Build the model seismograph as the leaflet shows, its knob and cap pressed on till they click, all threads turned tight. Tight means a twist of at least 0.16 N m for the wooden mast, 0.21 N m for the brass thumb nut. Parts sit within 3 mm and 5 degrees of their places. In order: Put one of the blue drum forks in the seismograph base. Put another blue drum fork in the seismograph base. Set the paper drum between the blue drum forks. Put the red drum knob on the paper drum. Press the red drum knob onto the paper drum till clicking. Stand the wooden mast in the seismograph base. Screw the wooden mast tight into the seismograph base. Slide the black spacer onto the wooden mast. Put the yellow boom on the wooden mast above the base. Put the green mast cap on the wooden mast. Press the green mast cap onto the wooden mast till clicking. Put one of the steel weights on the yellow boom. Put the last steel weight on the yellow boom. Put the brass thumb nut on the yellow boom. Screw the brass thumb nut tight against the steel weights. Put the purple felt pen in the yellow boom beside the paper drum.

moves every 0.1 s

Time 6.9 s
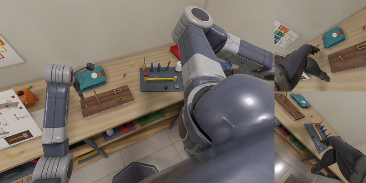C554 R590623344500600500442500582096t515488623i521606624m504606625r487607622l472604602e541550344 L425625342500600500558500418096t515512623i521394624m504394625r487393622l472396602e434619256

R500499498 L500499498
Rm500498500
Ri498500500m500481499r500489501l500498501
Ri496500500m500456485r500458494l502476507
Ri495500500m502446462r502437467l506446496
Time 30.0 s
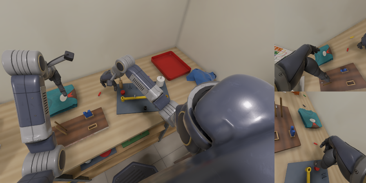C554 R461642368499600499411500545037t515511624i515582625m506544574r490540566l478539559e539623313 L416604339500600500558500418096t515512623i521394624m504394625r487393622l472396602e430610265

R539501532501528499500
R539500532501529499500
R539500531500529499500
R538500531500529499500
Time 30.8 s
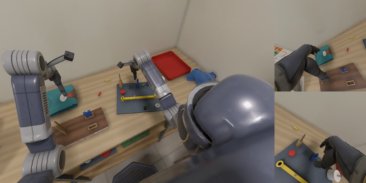C554 R495644397499600500476500597037t515511624i515582625m506544574r490540566l478539559e543624312 L416604339500600500558500418096t515512623i521394624m504394625r487393622l472396602e430610265

R518517514500514499500
R509521507501508500500
R503518502501503500500
R501512499
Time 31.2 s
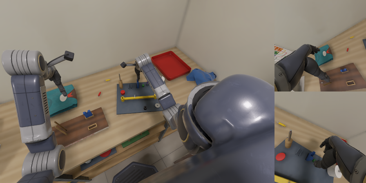C554 R500652402500600500490500600037t515511624i515582625m506544574r490540566l478539559e542624311 L416604339500600500558500419096t515512623i521394624m504394625r487393622l472396602e430610265

R500507498
R500504498
hold
hold
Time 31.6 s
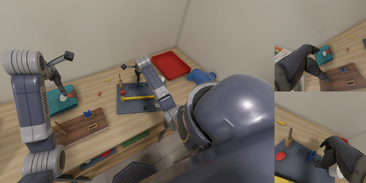C554 R500655401500600500490500600037t515511624i515582625m506544574r490540566l478539559e542625310 L416604339500600500558500418096t515512623i521394624m504394625r487393622l472396602e430610265

R499499499
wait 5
R500498498
hold
hold
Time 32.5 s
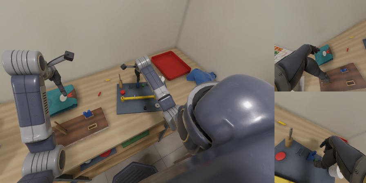C554 R500655401500600500490500600037t515511624i515582625m506544574r490540566l478539559e542625310 L416604339500600500558500419096t515512623i521394624m504394625r487393622l472396602e430610265

R500500499
R500505499
R500511499
R500517498500501500500
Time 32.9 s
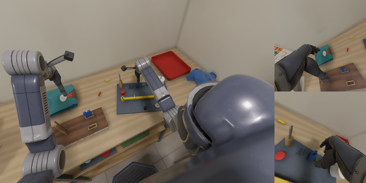C554 R500658402500600500490500600037t515511624i515582625m506544574r490540566l478539559e542625309 L416604339500600500558500418096t515512623i521394624m504394625r487393622l472396602e430610265

R500520498
R500520498
R500517499
R500512499
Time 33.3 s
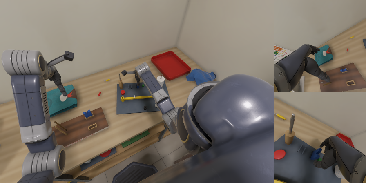C554 R500667402500600500491500600037t515511624i515582625m506544574r490540566l478539559e541626307 L416604339500600500558500419096t515512623i521394624m504394625r487393622l472396602e430610265

R500508499
hold
hold
hold
Rt500505500i500495500
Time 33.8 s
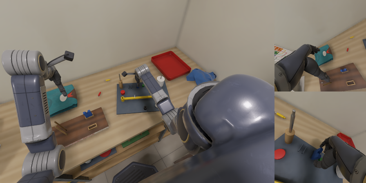C554 R500669402500600500491500600037t515511624i515582625m506544574r490540566l478539559e541626307 L416604339500600500558500418096t515512623i521394624m504394625r487393622l472396602e430610265

hold
Rt500505500i500495500
Rt500504500i500494500
Rt500504500
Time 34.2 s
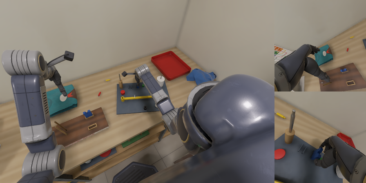C554 R500669402500600500491500600027t515517624i515575626m506544574r490540566l478539559e541626307 L416604339500600500558500418096t515512623i521394624m504394625r487393622l472396602e430610265

Rt500504500i500494500
Rt500504500i500494500
Rt500504500i500494500
Ri501495499
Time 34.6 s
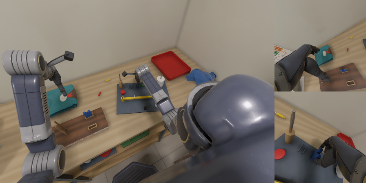C554 R500669402500600500491500600023t515519625i515571626m506544574r490540566l478539559e541626307 L416604339500600500558500419096t515512623i521394624m504394625r487393622l472396602e430610265

Rt501513498i502487497m500500497r500500498l500500498
Rt502522495i503479494r500500497l501500497
Rt502524494i503478493m500500497r500500497
Rt502525494i503476493m500500497r500500497l501501497
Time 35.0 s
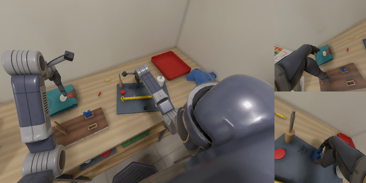C554 R500669402500600500491500600021t515521624i516570625m506544571r490540563l479539557e541626307 L416604339500600500558500418096t515512623i521394624m504394625r487393622l472396602e430610265

Rm500500497r500500497
Rm500500497r500500497l500500498
Rm500500497r500500497l500500498
hold
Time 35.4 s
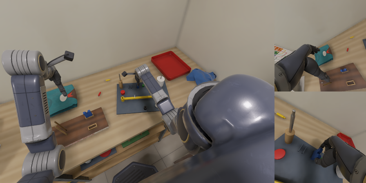C554 R500669402500600500491500600021t515521625i515570626m506544567r490540559l479540554e541626307 L416604339500600500558500418096t515512623i521394624m504394625r487393622l472396602e430610265

R500495498m500500497r500501497l500501498
R499488498
R497479496500498500500
R494472491500495500500m500501498r500501499l500501499
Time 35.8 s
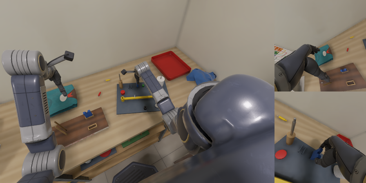C554 R500662400500600500489500599021t515521625i515570626m506544564r490541557l478541552e541626307 L416604339500600500558500418096t515512623i521394624m504394625r487393622l472396602e430610265

R487473483500489500500e504499500
R477479471500481500500e505502494
R470485462500475500500r499501499
R466490457500471500500
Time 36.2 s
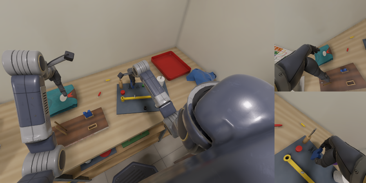C554 R489654387500600500459499591021t515521625i515570626m506545563r490542556l478542551e543628304 L416604339500600500558500418096t515512623i521394624m504394625r487393622l472396602e430610265

R463493455500469500500
R463494454499469500500
R463494454499469500500
R463494453500469500500
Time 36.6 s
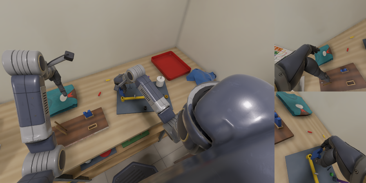C554 R473651367500600500421500562021t515521625i515570626m506545563r489543556l478542551e542629299 L416604339500600500558500418096t515512623i521394624m504394625r487393622l472396602e430610265

R463493453500469500500
R463493454499469500500e498495513
R463493455499469500500e496493518
R463494455499469501500e492493520
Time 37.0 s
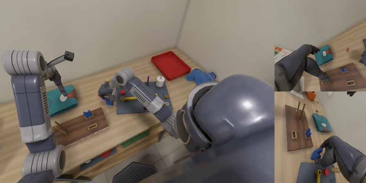C554 R456649347500600500402500518021t515521625i515570626m506545563r489543556l478542551e541628303 L416604339500600500558500419096t515512623i521394624m504394625r487393622l472396602e430610265

R463494454499469501500
R463493454500469500500
R465496456500471500500
R468500460499474500500
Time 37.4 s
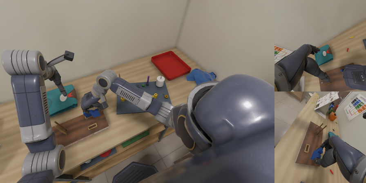C554 R440647327501600500404501472021t515521625i515570626m506545563r489543556l478542551e533623313 L416604339500600500558500419096t515512623i521394624m504394625r487393622l472396602e430610265

R475508469499479501500
R484518480500486501500
R492522488500493501500
R497518494
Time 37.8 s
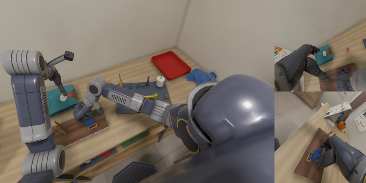C554 R434654319500600500411500454021t515521625i515570626m506545563r489543556l478542551e528622315 L416604339500600500558500419096t515512623i521394624m504394625r487393622l472396602e430610265

R500512498
R500507500500500500500
R500504500
hold
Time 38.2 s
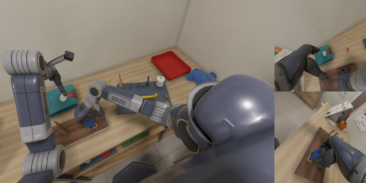C554 R434657319500600500411500454021t515521625i515570626m506545563r489543556l478542551e528622314 L416604339500600500558500418096t515512623i521394624m504394625r487393622l472396602e430610265

hold
hold
hold
Rt503524493
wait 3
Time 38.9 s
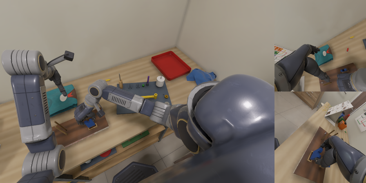C554 R434657319500600500411500455021t515521624i515570626m506545563r489543556l478542551e528622313 L416604339500600500558500418096t515512623i521394624m504394625r487393622l472396602e430610265

hold
R501500499
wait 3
R500501499
R500503500500499500500
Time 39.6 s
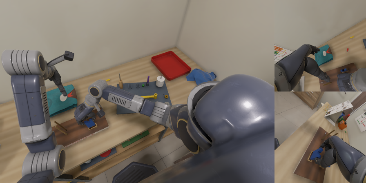C554 R434658319500600500411500455021t516521624i515570626m506545563r489543556l478542551e528622313 L416604339500600500558500418096t515512623i521394624m504394625r487393622l472396602e430610265

R500504500
R500504499
R501505499
R501505499
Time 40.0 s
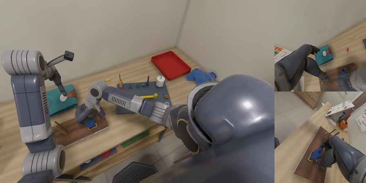C554 R434660319500600500411500454021t516521624i515570626m506545563r489543556l478542551e528623313 L416604339500600500558500418096t515512623i521394624m504394625r487393622l472396602e430610265

R500505499
R500505499501499501500
R500504499
R501504499500500500500
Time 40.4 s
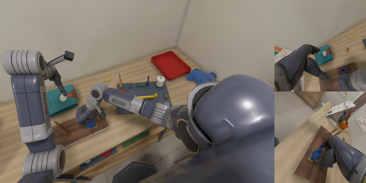C554 R434663320499600500412499453021t516521624i515570626m506545563r489543556l478542551e528623312 L416604339500600500558500418096t515512623i521394624m504394625r487393622l472396602e430610265

R501505499
R500505499
R500504499
R501504499
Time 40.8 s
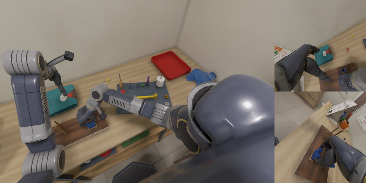C554 R434665320500600500412500453021t516521624i515570626m506545563r489543556l478542551e528623312 L416604339500600500558500418096t515512623i521394624m504394625r487393622l472396602e430610265

R501503499
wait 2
Rt501513498i502486497
Rt500501500i500499500
Rt500499500i500501500
Rt500498500i500502500
Rt500497500i500503500
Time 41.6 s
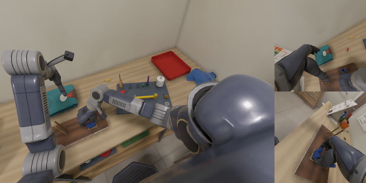C554 R434666320500600500412500453025t515519624i515572626m506545563r489543556l478542551e528624311 L416604339500600500558500418096t515512623i521394624m504394625r487393622l472396602e430610265

Rt500494500i500508500m500499502r500499502l500499501
Rt500486500i500515499m500499506r500499504l501498503
Rt500484500i500517499m500498507l501497504
Rt500489500m500499507r500499506l501499505
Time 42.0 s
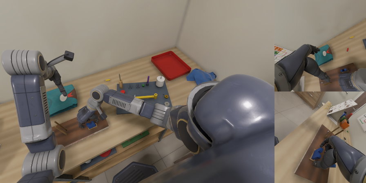C554 R434666320500600500412500453044t515506625i515587625m506543568r490541559l478540554e528624311 L416604339500600500558500419096t515512623i521394624m504394625r487393622l472396602e430610265

Ri500505500m500500505
Rr500499505l500500503
Rm500501502r500500502
Rr500500502l500500502
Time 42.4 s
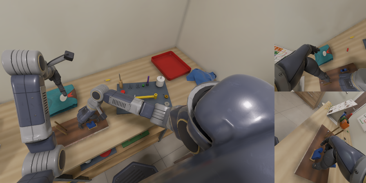C554 R434666320500600500412500453052t515501624i515592625m506543574r490540565l478539558e528624311 L416604339500600500558500418096t515512623i521394624m504394625r487393622l472396602e430610265

hold
R500496499
R500489499e500496507
R502480500500501500500
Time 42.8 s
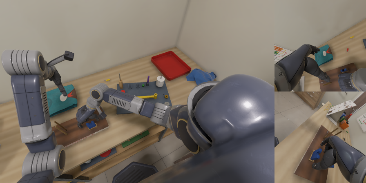C554 R434663319499600500412499453052t515501624i515592625m506544574r490540566l478539560e528623312 L416604339500600500558500419096t515512623i521394624m504394625r487393622l472396602e430610265

R505473503499502499500
R512470508497506499500
R524471514495512498500
R536476522492518497500
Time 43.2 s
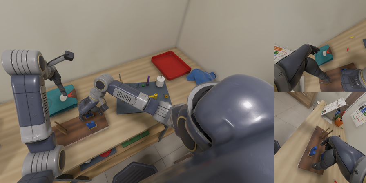C554 R442650325501600494406499466052t515501624i515592625m506544574r490540566l478539560e532623314 L416604339500600500558500418096t515512623i521394624m504394625r487393622l472396602e430610265

R545483528490522497500
R550488532488525497500
R552490533487526498500
R553491534487526499500
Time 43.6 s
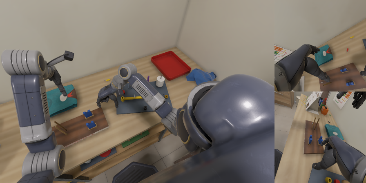C554 R463644339498597476400499504052t515501624i515592625m506544574r490540566l478539560e541627306 L416604339500600500558500418096t515512623i521394624m504394625r487393622l472396602e430610265

R553492533488526501500e517503488
R553494533488526502500
R554496533488526503500
R554498532488526504500
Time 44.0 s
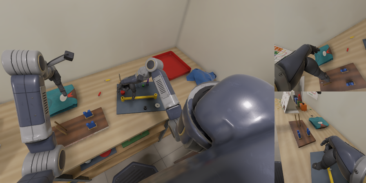C554 R486642353480590462410499544052t515501624i515592625m506544574r490540566l478539560e547629300 L416604339500600500558500418096t515512623i521394624m504394625r487393622l472396602e430610265

R555500532489526505500
R555500531490525507500
R554501531491526508500
R554502531492526508500
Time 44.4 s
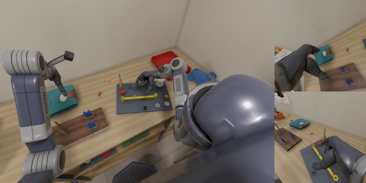C554 R510642368454580461435500576052t515501624i515592625m506544574r490540566l478539560e551629297 L415604339500600500558500418096t515512623i521394624m504394625r487393622l472396602e430610265

R554503530493526509500e511497500
R554504529494526510500e512497500
R554505528495526511500
R553506528496526511500
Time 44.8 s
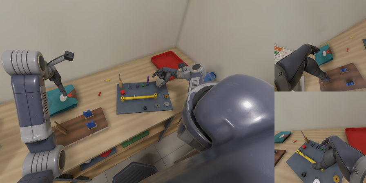C554 R533642379429567478471500596052t515501624i515592625m506544574r490540566l478539560e555626294 L415602337500600500557500418096t515512623i521394624m504394625r487393622l472396602e429608262

R552507528498526511500
R549507527499525511500
R543508524500523510500
R531512520500519508500
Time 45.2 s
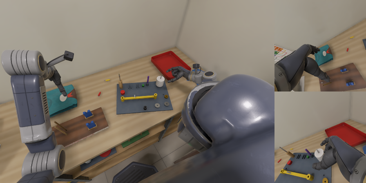C554 R554646392416554506507500600052t515501624i515592625m506544574r490540566l478539560e557624296 L415602337500600500557500418096t515512623i521394624m504394625r487393622l472396602e429608262

R514519516501514505500
R499521510501509503500
R492517504
R493509501
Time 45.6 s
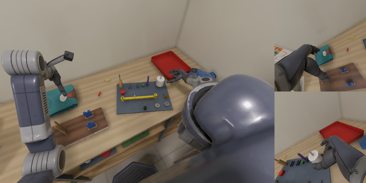C554 R554654397415550515518500598052t515501624i515592625m506544574r490540566l478539560e556625297 L415602337500600500557500418096t515512623i521394624m504394625r487393622l472396602e429608262

R494505500
hold
R499500498
hold
hold
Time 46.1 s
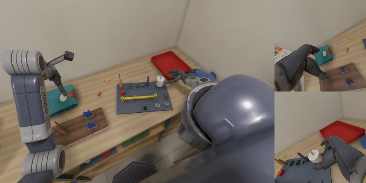C554 R553655397415550515518500598052t515501624i515592625m506544574r490540566l478539560e555625296 L415602337500600500557500418096t515512623i521394624m504394625r487393622l472396602e429608262

R499499499
hold
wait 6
R495504499
R491510500
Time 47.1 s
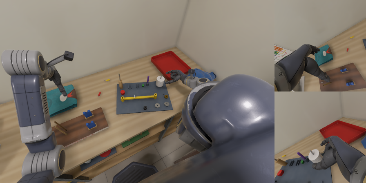C554 R552656397415550515518500598052t515501624i515592625m506544574r490540566l478539560e554625296 L415602337500600500557500418096t515512623i521394624m504394625r487393622l472396602e429608262

R487515502
R485518503
R485518502
R487515501
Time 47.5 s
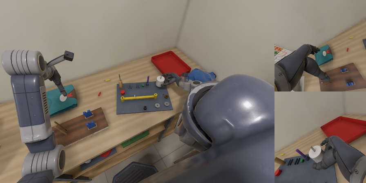C554 R546664399415550515518500598052t515501624i515592625m506544574r490540566l478539560e553625297 L415602337500600500557500418096t515512623i521394624m504394625r487393622l472396602e429608262

R491511500
R494507499
R497503499
hold
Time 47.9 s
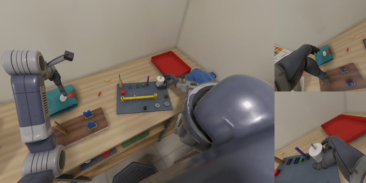C554 R543667399415550515518500598052t515501624i515592625m506544574r490540566l478539560e552625297 L415602337500600500557500418096t515512623i521394624m504394625r487393622l472396602e429608262

hold
Rt500504500i500496500
Ri500495500
Rt500504500i500495500
Rt500504500i500495500
Rt500504500i500495500
Rt500504500i500495500
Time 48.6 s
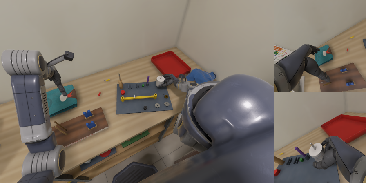C554 R543667399415550515518500598042t515507624i515584625m506544574r490540566l478539560e551625297 L415602337500600500557500418096t515512623i521394624m504394625r487393622l472396602e429608262

Rt500504500i500495500
Rt500504500i500495500
Rt500504500i500495500
Rt500503500i500501500
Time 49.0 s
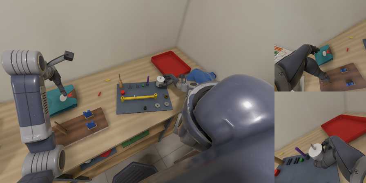C554 R543667399415550515518500598035t515511624i515580625m506544574r490540566l478539560e551625297 L415602337500600500557500418096t515512623i521394624m504394625r487393622l472396602e429608262

Ri500496500
Rt500510499i501487498m500500498r500500498l501500498
Rt501518498i502479497m500500497r500500497
Rt501521497i502478496m500500497l501500497
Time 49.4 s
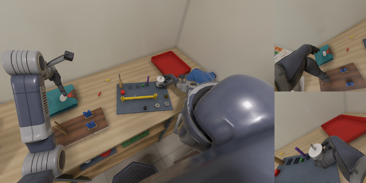C554 R543667399415550515518500598033t515513624i515578625m506544572r490540564l479539558e551625297 L415602337500600500557500418096t515512623i521394624m504394625r487393622l472396602e429608262

Rt501523496i502477495m500500497r500500497
Rm500500497r500500497l501500498
Rm500500497r500500497l501501498
Rm500500497r500500497l500500498
